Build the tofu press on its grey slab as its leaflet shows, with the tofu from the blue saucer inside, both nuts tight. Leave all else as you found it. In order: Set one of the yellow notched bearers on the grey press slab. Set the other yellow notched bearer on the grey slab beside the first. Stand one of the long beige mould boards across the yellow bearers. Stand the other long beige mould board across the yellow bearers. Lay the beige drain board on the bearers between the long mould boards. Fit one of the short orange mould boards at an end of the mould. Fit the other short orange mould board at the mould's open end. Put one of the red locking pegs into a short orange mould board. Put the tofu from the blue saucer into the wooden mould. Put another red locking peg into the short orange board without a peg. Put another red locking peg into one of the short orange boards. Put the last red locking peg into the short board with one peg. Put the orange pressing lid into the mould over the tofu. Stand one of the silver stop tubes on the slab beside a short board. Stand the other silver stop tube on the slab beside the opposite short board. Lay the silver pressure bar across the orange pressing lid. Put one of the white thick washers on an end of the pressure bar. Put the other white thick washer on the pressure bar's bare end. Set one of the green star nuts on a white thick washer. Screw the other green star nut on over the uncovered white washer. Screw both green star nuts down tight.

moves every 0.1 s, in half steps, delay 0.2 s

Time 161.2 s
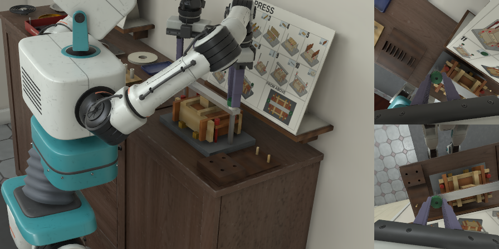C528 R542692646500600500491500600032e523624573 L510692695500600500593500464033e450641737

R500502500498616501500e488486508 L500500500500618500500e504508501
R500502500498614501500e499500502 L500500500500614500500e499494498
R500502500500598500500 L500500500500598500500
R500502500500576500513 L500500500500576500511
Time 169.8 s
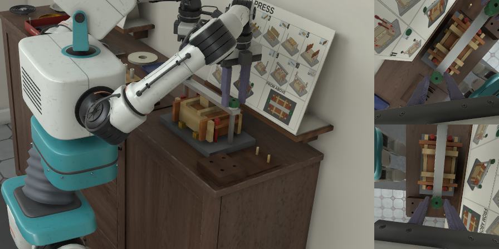C528 R542693646500600500583500556045e520621574 L510693695500600500484500401044e452645738

R500500500500384500500 L500500500500392500500
R500500500500384500500e516522498 L500500500500386500500
R501500502500384500500 L500500500500384500500
R500502500500384500500 L500500500500384500500
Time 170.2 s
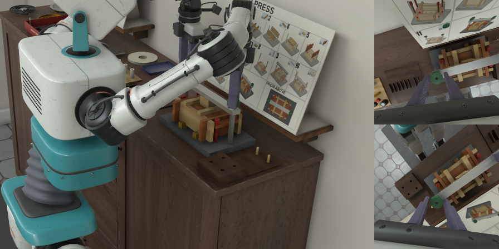C528 R542693645500600500510500599045e525627573 L510693695500600500553500415044e450642737

R500502500500382500500 L500500500500386500500e490476493
R500500500500382500500 L500500500500386500500
R500500500500384500500e512518499 L500500500500384500500
R500500500500384500500 L500500500500384500500
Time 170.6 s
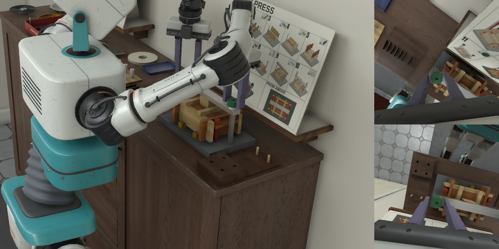C528 R543693646500600500429500571045e528632572 L510693695500600500599500486044e449637736

R500500500500384500500 L500500500500384500500
R500500500500384500500 L500500500499384498500e486474487
R500500500500382500500e509518502 L500500500499386498500
R500500500500382500500 L499498498500386500500
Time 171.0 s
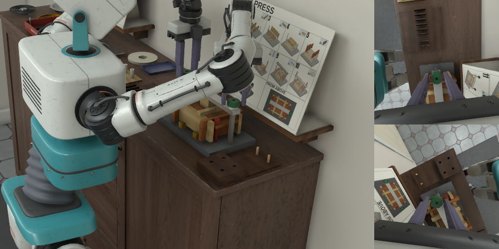C528 R543693646500600500400500491045e531637572 L510693695500600500574500567044e447632734

R500500500498384501500 L500500500500384500500
R500502500498384501500e507516504 L500500500500384500500e488472480
R500500500500382500500 L500500500500386500500
R500500500500382500500 L500498500500386500500
